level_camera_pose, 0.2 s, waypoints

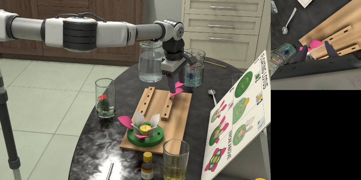R 155 651 1229, 15 98 11, -56 17 -81, 59. Camera 742, 0 48 88, 100 0 0
R539663557515598511444517419059

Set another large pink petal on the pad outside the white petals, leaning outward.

R539667558
